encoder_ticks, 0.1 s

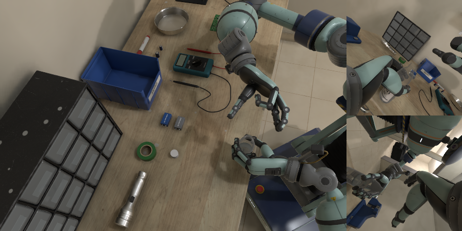R joints 59 77 -41 128 149 -43 -133, 423 -146 200, 69 70 -20, -71 70 1, 96, tips 15 -12 123, 24 106 124, 6 106 125, -10 40 66. L joints 66 25 -78 128 12 -54 139, 440 -150 78, 0 -95 -31, -100 0 -1, 18, tips 16 -29 124, 24 -61 124, 7 -63 124, -10 -43 56. Torso joints 274. Camera 671 58 771, -11 -48 -87, -90 42 -12
2717,2923,1586,3508,3741,1557,540,96,15,-12,123,24,106,124,6,106,125,-10,40,66,2797,2334,1166,3506,2190,1431,3626,18,16,-29,124,24,-61,124,7,-63,124,-10,-43,56,274

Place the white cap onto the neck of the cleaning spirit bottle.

2731,2920,1577,3502,3728,1557,571,96,15,-9,124,24,103,125,6,102,125,-10,40,66,2791,2334,1165,3502,2187,1436,3629,3,14,-48,119,23,-55,123,6,-50,117,-10,-42,56,273
